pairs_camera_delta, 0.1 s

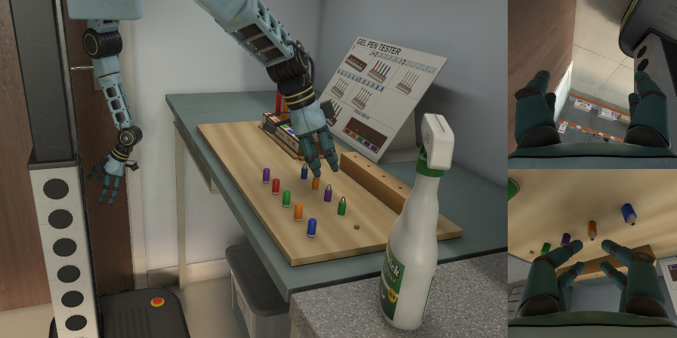R 146 -10 889, 38 87 31, 15 -39 91, 24, tips 19 -20 131, 19 20 131, -19 20 131, -19 -20 131. L -530 68 1493, -54 80 25, 54 57 -62, 112, tips 19 66 131, 19 -66 131, -19 -66 131, -19 66 131. Base. Camera 1323, 5 -92 -40

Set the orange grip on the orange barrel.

R: position x=-2 y=+19 z=+9 grip=-1 index index_x=+0 index_y=+0 index_z=+0 middle middle_x=+0 middle_y=-1 middle_z=+0 ring ring_x=+0 ring_y=+0 ring_z=+0 | L: position x=+0 y=+0 z=+0 ring ring_x=+0 ring_y=+0 ring_z=+0 | base forward=+0 left=+0 turn_left=+0.0
